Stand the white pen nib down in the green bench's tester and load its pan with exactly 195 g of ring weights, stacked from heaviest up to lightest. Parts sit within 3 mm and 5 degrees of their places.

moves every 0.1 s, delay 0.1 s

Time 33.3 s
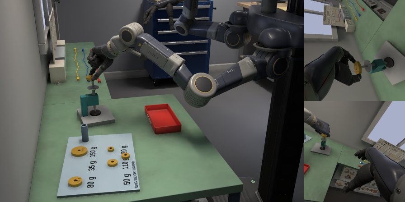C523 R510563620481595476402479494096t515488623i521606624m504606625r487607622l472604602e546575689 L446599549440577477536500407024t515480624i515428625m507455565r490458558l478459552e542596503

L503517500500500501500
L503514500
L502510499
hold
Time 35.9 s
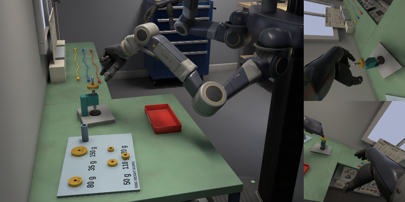C523 R510563620481595476402479494096t515488623i521606624m504606625r487607622l472604602e546575689 L460596541440576476537500407033t515487625i515421626m507456574r490460566l478461559e549600494

L521504449500498499500
L521503449500498499500t500501500i500501500e525507479
L521502449500497499500t500496499i500506499m500500499r500500499
L520503449500497498500t500498500i500501500m499500500r499500500
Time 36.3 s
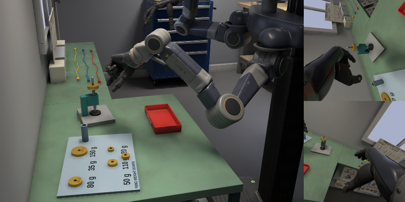C523 R510563620481595476402479494096t515488623i521606624m504606625r487607622l472604602e546575689 L469597518441577475540501408028t515484625i515424626m507456574r490460566l478461559e561605483

L519505450500498498500t500496499i500504499
L517509450500498499500t499500500i500497500m500500501r500500501
L512516451500498499500e520508491
L506523453500498499500t500501500e517508494
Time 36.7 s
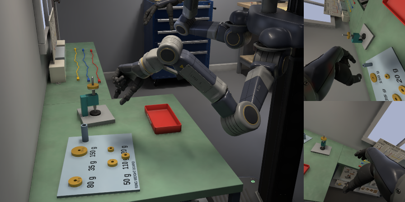C523 R510563619481595476402479494096t515488623i521606624m504606625r487607622l472604602e546575690 L477600495443578473543501410024t515481624i515427625m506456574r490460566l478461559e571609478

L501530457e512510498
L496536462e507511502
L492539467500499500500e503510504
L490539471
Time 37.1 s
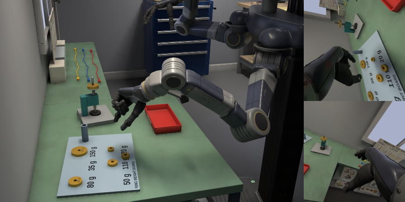C523 R510563619481595476402479494096t515488623i521606624m504606625r487607622l472604602e546575689 L477616474445579473545501411026t515482624i515424625m506456574r490460566l478461559e577614477

L491533477
L494522485
L498512492
L500504497
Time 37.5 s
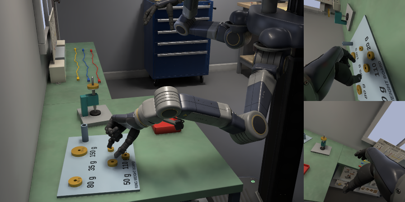C523 R510563619481595476402479494096t515488623i521606624m504606625r487607622l472604602e546575689 L473628465445579473545501411026t515482624i515424625m506456574r490460566l478461559e576616478

hold
hold
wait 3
L501499502
hold
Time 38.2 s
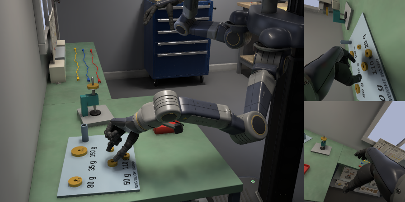C523 R510563619481595476402479494096t515488623i521606624m504606625r487607622l472604602e546575689 L473629464445579472546501411026t515482624i515424625m506456574r490460566l478461559e576616478

hold
hold
L501504501
L501508501
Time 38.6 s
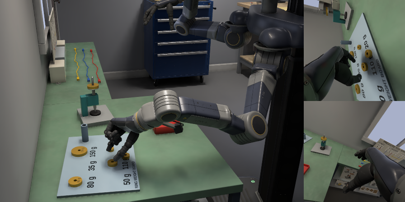C523 R510563619481595476402479494096t515488623i521606624m504606625r487607622l472604602e546575689 L473630464445579472546501411026t515482624i515424625m506456574r490460566l478461559e576617479

L501510501
L500510500
L500509500
L501508501t500496500i500504500
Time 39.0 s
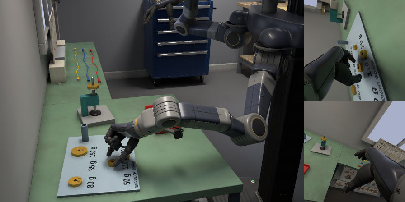C523 R510563619481595476402479494096t515488623i521606624m504606625r487607622l472604602e546575689 L473635464445579472546501411026t515482624i515424625m506456574r490460566l478461559e577619480

L501505501t500495500
L501502501i500504500
Lt500496500i500504500
Li500504500
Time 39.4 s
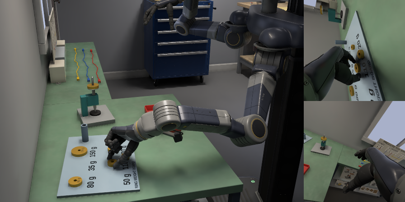C523 R510563619481595476402479494096t515488623i521606624m504606625r487607622l472604602e546575689 L473636464445579472546501411020t514478624i515428625m506456574r490460566l478461559e577620480

Lt501497500i500504500
Lt501497500i500505500
Lt501496500i500505500
Li500505500
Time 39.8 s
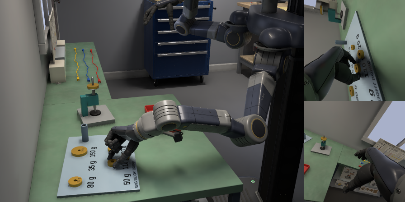C523 R510563619481595476402479494096t515488623i521606624m504606625r487607622l472604602e546575689 L473636464445579472546501411016t514476624i515432625m506456574r490460566l478461559e577620480

Lt501499500i501506500
Lt501497500i501504499m500500499r500500499
L501500500t501493499i501508498m500500497r500500497l501500498
L501495500i501507498
L501488500t501491498i501508498m500500497r500500497l501499497
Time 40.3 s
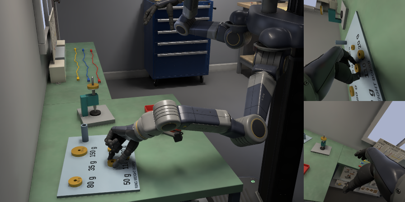C523 R510563620481595476402479494096t515488623i521606624m504606625r487607622l472604602e546575689 L473636465445579472546501411015t514475625i515434626m506456573r490460565l478461559e577620480

L499477504t501494499i501505499m500500497r500500497
L498468510m500500497l500500498e494485494
L495463522t500495499i500505499m500500497r500499498l500500498e491484495
L492462533500501500500
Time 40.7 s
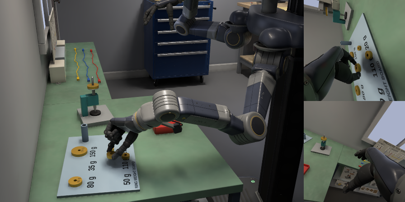C523 R510563619481595476402479494096t515488623i521606624m504606625r487607622l472604602e546575689 L472628466445579472546501411014t515474624i516434626m507456569r490460562l479460556e576616479

L489463538500502500500
L489463538500502500500
L490463539
L489464539500501500500
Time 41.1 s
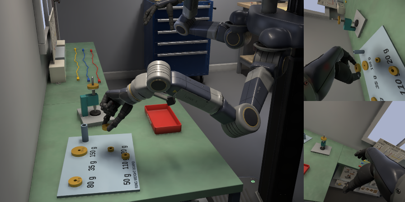C523 R510563619481595476402479494096t515488623i521606624m504606625r487607622l472604602e546575689 L467610484445579474544500410014t515474624i515434626m507456568r490459561l479460555e567607479

L489467541500502500500e479478507
L488471544500502500500e479480510
L487477546500502500500e478482513
L487482548e478485516
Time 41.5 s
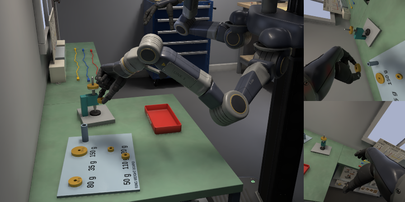C523 R510563619481595476402479494096t515488623i521606624m504606625r487607622l472604602e546575689 L461596503444579475541500409014t515474624i515434626m507456568r490459561l479460554e557598484

L486488549500502501500e479490519
L486494551500502501500e479491521
L486497551500502500500
L486498550500502500500
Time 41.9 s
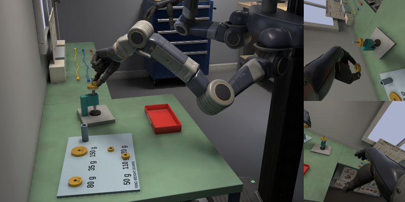C523 R510563619481595476402479494096t515488623i521606624m504606625r487607622l472604602e546575689 L454592525444579476539500408014t515474624i515434626m507456568r490459561l479460554e548594493

L486499548500502501500
L488499544500502501500
L492499533
L495499522
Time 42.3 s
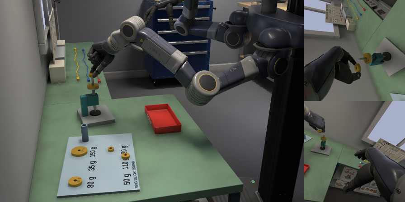C523 R510564620481595476402479494096t515488623i521606624m504606625r487607622l472604602e546575689 L448592543443579478536500407014t515474624i515434626m507456568r490459561l479460554e542592501

L498499510
hold
hold
hold
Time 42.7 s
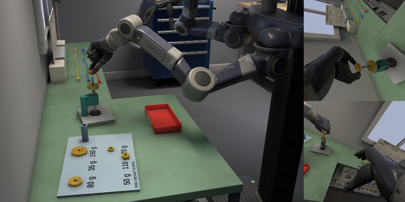C523 R510563620481595476402479494096t515488623i521606624m504606625r487607622l472604602e546575689 L447592549443579478536500407014t515474624i515434626m507456568r490459561l479460554e540591505

L501499500500501500500
L501502501499501500500
L500506501498500499500
L500509501497500499500t499495499i501505499e499498501
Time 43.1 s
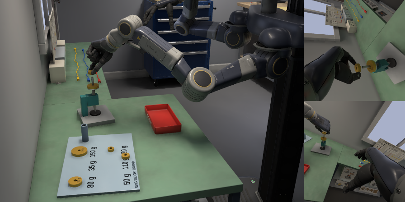C523 R510563620481595476402479494096t515488623i521606624m504606625r487607622l472604602e546575689 L447592549443579478536500407014t515474624i515434626m507456568r490459561l479460554e540591505

L501509500
L502509499
L502513500
L502516500
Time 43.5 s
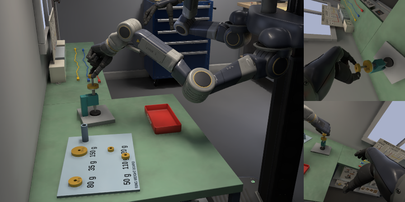C523 R510563620481595476402479494096t515488623i521606624m504606625r487607622l472604602e546575689 L447597549443579476536497407014t514474624i515434626m507456568r490459561l479460554e541593504

L502515500
L502511500500500501500
hold
hold
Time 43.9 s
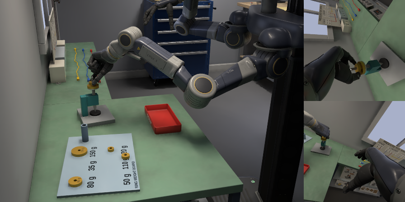C523 R510563620481595476402479494096t515488623i521606624m504606625r487607622l472604602e546575689 L447603549443578476536497407014t514474624i515434626m507456568r490459561l479460554e542597504

L501499500
hold
hold
hold
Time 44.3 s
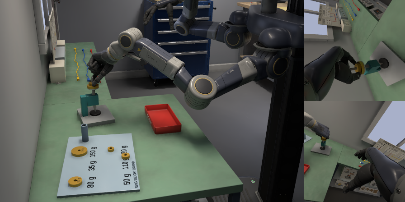C523 R510563620481595476402479494096t515488623i521606624m504606625r487607622l472604602e546575689 L447603549443578476536497407014t514474624i515434626m507456568r490459561l479460554e542597504

L502499499
hold
hold
L501500500
hold
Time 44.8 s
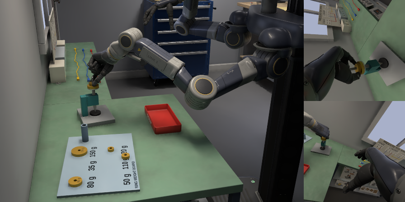C523 R510563620481595476402479494096t515488623i521606624m504606625r487607622l472604602e546575689 L447603549443578476536497407014t514474624i515434626m507456568r490459561l479460554e542597503

Lt500496499i500504499
Lt500499500i500501500
L501499500t500501500i500499500
Lt500502500i500498500
Lt500503500i500497500
Lt500504500i500496500
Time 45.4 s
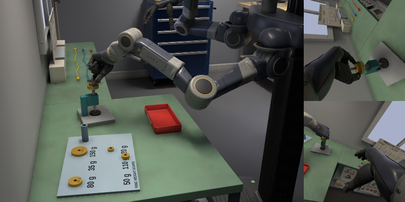C523 R510563620481595476402479494096t515488623i521606624m504606625r487607622l472604602e546575689 L447603549443578476536497407017t514476625i515432626m507456568r490459561l479460554e542597504

Lt500507500i500491500m500500502r500500502l500500502
Lt501505500i500493500m500499503r500501503l500501503
Lm500500505
Lm500500505r500500502l500501503
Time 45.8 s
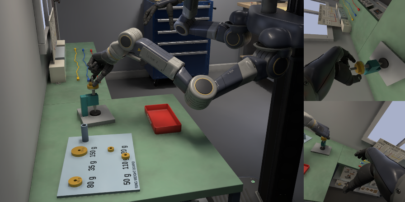C523 R510563620481595476402479494096t515488623i521606624m504606625r487607622l472604602e546575689 L447603549443578476536497407027t514482625i515424626m507456570r490460563l479461557e542597504

Lr500500502
hold
Lr500500502
hold
L502497500
L507491502
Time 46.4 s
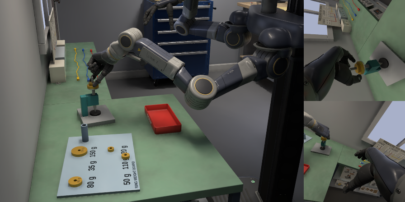C523 R510563620481595476402479494096t515488623i521606624m504606625r487607622l472604602e546575689 L447603549443578476536497407028t515483624i515423626m507456574r490460566l478461559e542597504

L513484503
L519480497500497500500
L522480486501495500500t500499500i500502500
L517493469501493500500t500495499i500506499m500500499r500500499
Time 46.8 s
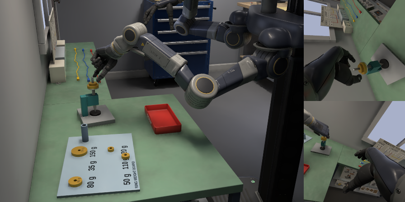C523 R510563620481595476402479494096t515488623i521606624m504606625r487607622l472604602e546575689 L452598549443578475537497407028t515483624i515423626m507456574r490460566l478461559e543595502

L509509455501490499500t500497500i500503500m499500500r499500500e516508478
L505516449501489499500t500495499i500505499r500500499
L505516449501489500500t500500501i500499500m500500501r500500501
L506517450501489500500t500501500
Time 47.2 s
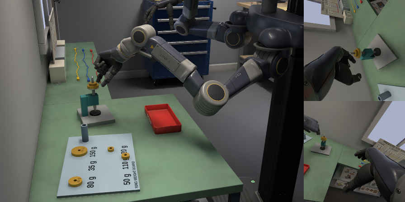C523 R510563620481595476402479494096t515488623i521606624m504606625r487607622l472604602e546575689 L457600529448579468551499414021t515478624i515428625m506456574r490460566l478461559e552601490

L507517450500489500500
L510518451500489500500e521512484
L513519453501489500500
L518522455501491500500
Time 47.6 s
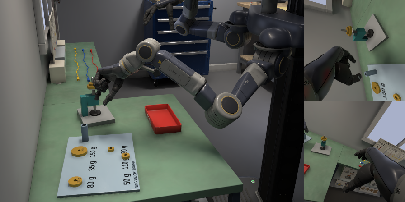C523 R510563620481595476402479494096t515488623i521606624m504606625r487607622l472604602e546575689 L460607509453579461563499423023t515480624i515427625m506456574r490460566l478461559e559606485

L522523458500492500500
L525525461500493500500
L528526463500494500500
L529525466500494500500
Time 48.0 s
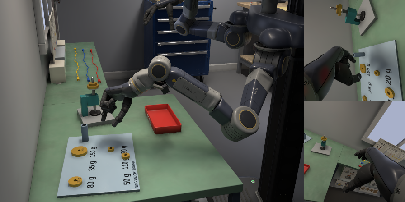C523 R510563619481595476402479494096t515488623i521606624m504606625r487607622l472604602e546575689 L469618489458580456573500431023t515480624i515427625m506456574r490460566l478461559e572615480

L527522470501494499500e528517498
L520517477501495499500e521511498
L513511485500497500500
L507505494
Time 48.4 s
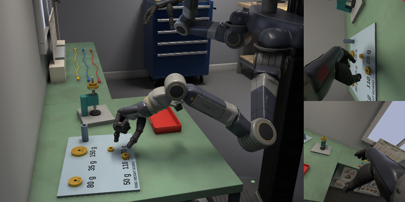C523 R510563619481595476402479494096t515488623i521606624m504606625r487607622l472604602e546575689 L480628476462580454578501438023t515480624i515427625m506456574r490460566l478461559e585624479

L503501499
hold
hold
L501504500
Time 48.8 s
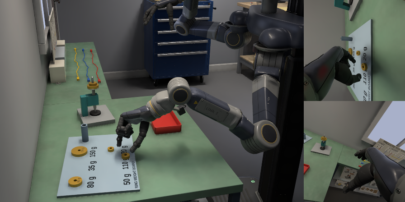C523 R510563619481595476402479494096t515488623i521606624m504606625r487607622l472604602e546575689 L482629474463580453579501439023t515480624i515427625m506456574r490460566l478461559e587625479

L501509500
L501511501
L501510501
L501509500
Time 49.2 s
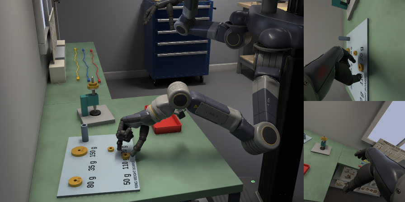C523 R510563619481595476402479494096t515488623i521606624m504606625r487607622l472604602e546575689 L482633474463580453579501439023t515480624i515427625m506456574r490460566l478461559e587627481

L501508500t500496500i500504500
L501505501t500495500
L501502501i500505500
Lt501496500i500505500
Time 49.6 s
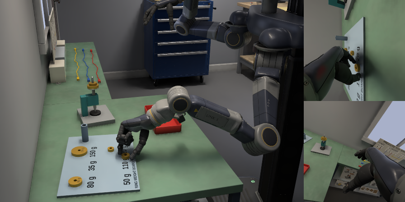C523 R510563619481595476402479494096t515488623i521606624m504606625r487607622l472604602e546575689 L482636474463580453579501439019t514477624i515429625m506456574r490460566l478461559e588629482

Lt501496500i500505500
L500501500t501496500i500506500
Lt501496500i500506500
Lt501496500i501506500
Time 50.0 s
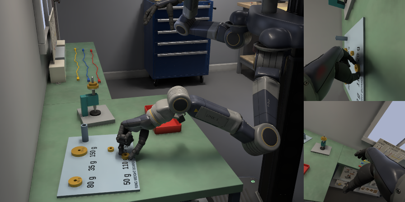C523 R510563620481595476402479494096t515488623i521606624m504606625r487607622l472604602e546575689 L482636474463580453579501439013t514473624i515434626m506456574r490460566l478461559e588629482

L501501500t501498500
Lt501496499i501506498m500500499r500500499
Lt501493498i501509497m500500497r500500497l501499498
L501500500
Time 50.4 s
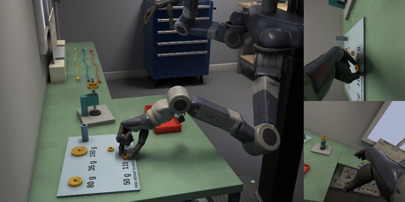C523 R510563620481595476402479494096t515488623i521606624m504606625r487607622l472604602e546575689 L482636474462580453579501439012t514473624i515435626m506456574r490460566l478461559e588629482

L501496500t501492498i501509498m500500497r500500497l501499497
L501489500m500500497r500500497
L499476502t501494499i501506499m500500497r500500497l500500498
L496466506500501500500t501495499i501505499m500500497l500500498
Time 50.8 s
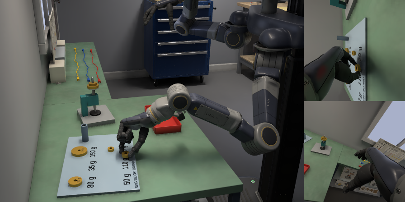C523 R510563619481595476402479494096t515488623i521606624m504606625r487607622l472604602e546575689 L482633474463580453579501439011t515472624i515436626m507456570r490460562l479460556e588628481

L488460513500503500500r500499498
L481458519500505500500t500495499e472468492
L478457521500506500500e469464494
L478456522500506500500
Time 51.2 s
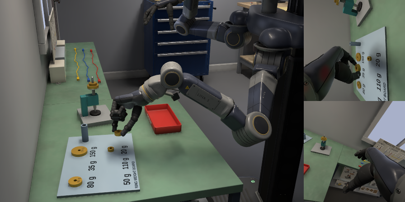C523 R510563619481595476402479494096t515488623i521606624m504606625r487607622l472604602e546575689 L475616480461580455575500434011t515473624i515436626m507456568r490459560l479460554e579617477

L479458525500506500500
L479461529500506500500
L479468535500507500500
L480474541500509501500
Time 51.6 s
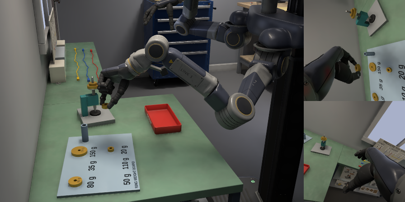C523 R510563619481595476402479494096t515488623i521606624m504606625r487607622l472604602e546575689 L465598492457581459569500428011t515473624i515436626m507456568r490459560l479460554e565602479

L482483545499510501500
L485490548499510500500e478486518
L487495550500510500500e480490519
L487498550500510501500e480493521
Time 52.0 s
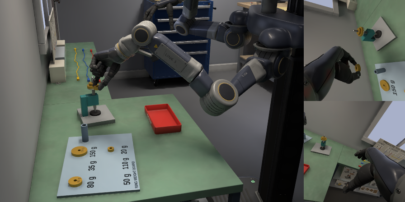C523 R510563620481595476402479494096t515488623i521606624m504606625r487607622l472604602e546575689 L457592513452580466557499418011t515473624i515436626m507456568r490459560l479460554e554594486

L487500551500510500500e481494523
L488499550501510500500
L489499548501510500500
L490499544500509500500
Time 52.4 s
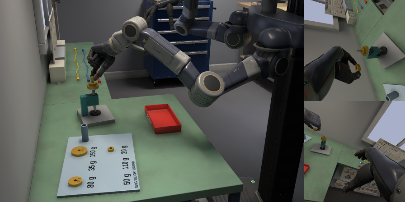C523 R510563620481595476402479494096t515488623i521606624m504606625r487607622l472604602e546575689 L450592538447581475542500409011t515473624i515436626m507456568r490459560l479460554e543591499

L492499533500506501500
L495499521500504501500
L499499510
hold
